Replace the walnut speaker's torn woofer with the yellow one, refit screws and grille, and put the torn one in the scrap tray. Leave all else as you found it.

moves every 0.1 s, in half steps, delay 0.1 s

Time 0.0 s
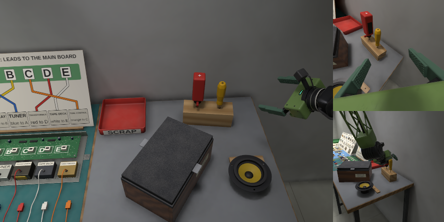C546 R576652415453552572560459569104e613520311

hold
R500494500
R500480500e501482498
R500466500e499466502
R500464500e499460506
R500470500e499466506
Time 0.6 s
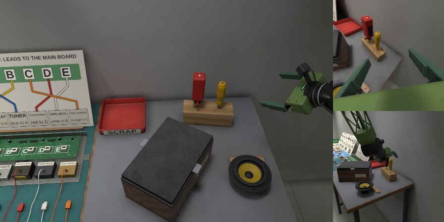C546 R576647415453552572560459569104e613516311

R500482500e499480502
hold
hold
hold
hold
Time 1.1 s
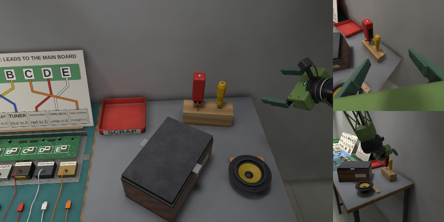C546 R576644415453552572560459569104e613512311

hold
B500499504
B500495514
B500491528
B500487540
B499483551
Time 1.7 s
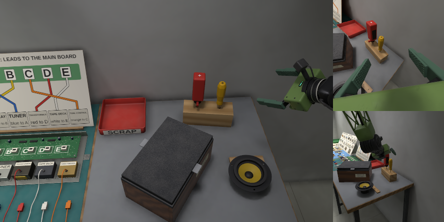C546 R571644413450552569557459571104e612512311

B498480559
B498478566
B496477571
B494476574
B493476573
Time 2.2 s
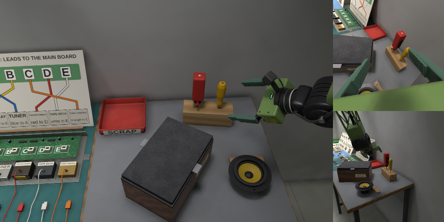C546 R542644397435552556539459583104e607512307

B492478570
B492480566
B492483559
B492486550
B493489539
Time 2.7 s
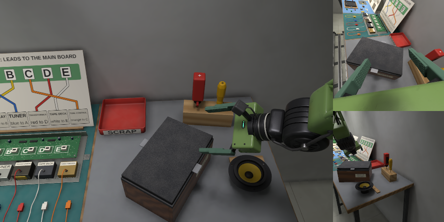C546 R517644368423552537516459590104e603512298

B495493527
B498496514
hold
hold
hold
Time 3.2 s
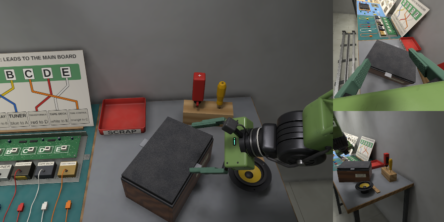C546 R511644356420552530508459591104e602512294

hold
R491506508513490490496
R479512516526482481491
R473520522533474473500
R470520524538470470494
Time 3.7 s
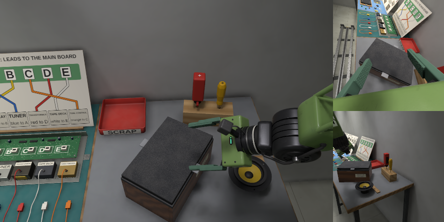C546 R508645358422555530498450587095e600512295

R468520525538466470500
R468520525537464468495
R471520526537464468500
R468520525535464469495
R468520525534462470500
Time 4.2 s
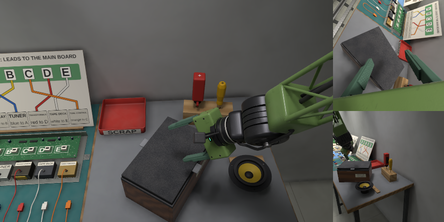C546 R500651365431567527455431557084e593516300

R470518524532460471494
R471518523528462473500
R475516521524466477500
R478514517522470481495
R481514515520474482500
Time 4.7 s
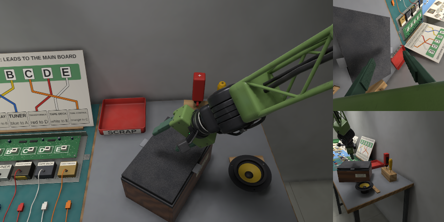C546 R492656371441577524424437514073e585520305

R483510514516474484500
R484508513515474482494
R483512514514476483500
R480512513515474485500
R483510514515474485500
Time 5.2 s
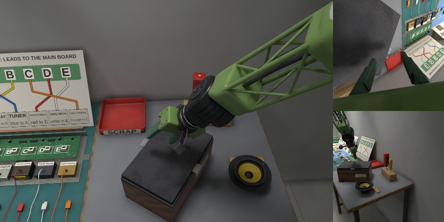C546 R487659376448582523415450485062e579523308

R484510513514474483495
R481514515515470482500
R478514519516466480500
R477514520516462480494
R473518522517454477500
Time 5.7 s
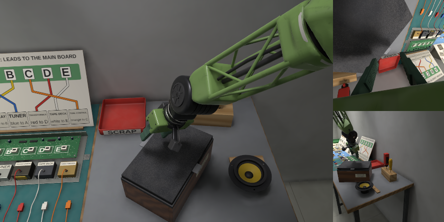C546 R481663380456587521417469454057e573528312

R470520524518450474495
R470522524518450474500
R475528521515454478500
R481536515509468483500
R489534509504482491500
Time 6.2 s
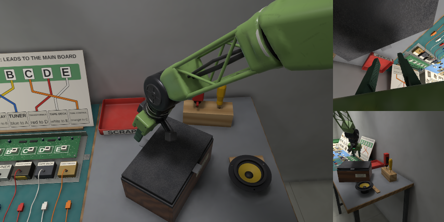C546 R474669386468593518442496418046e562536318

R495520503503492496500
R500504500502498499497
hold
hold
hold
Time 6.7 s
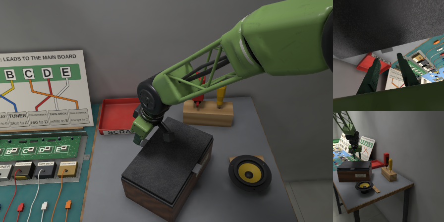C546 R472673387471594518450500414043e559539320

hold
R499518503
R498536501498500501500
R498540501
R500530500
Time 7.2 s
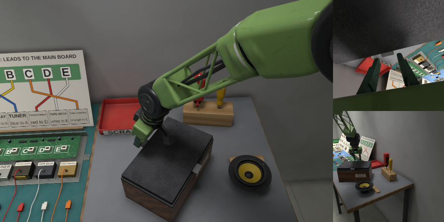C546 R472679388470594517449500414043e557541322

R500516500
R500506500
hold
R500502500500500500460
R500500500500500500460
R500500500500500500460
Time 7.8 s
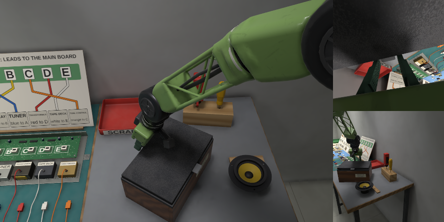C546 R472682388470594517449500414043e556543323

R500500500500500500467
hold
hold
hold
hold
R500474500
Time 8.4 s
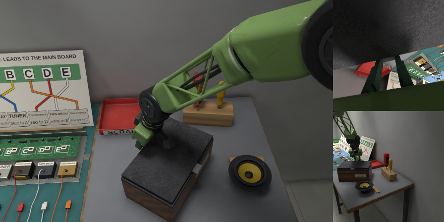C546 R472682388470594517449499414031e555543323

R498454501
R498460501
hold
hold
hold
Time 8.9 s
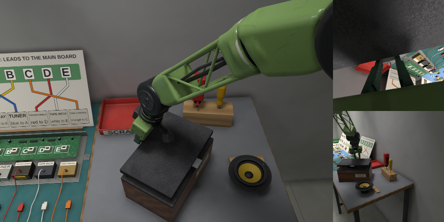C546 R472675388470594517449499414031e558540321

R486482512500496500500
R470466528499488498500
R452468545499484498500
R435480559499484498500
R425488567499482498500
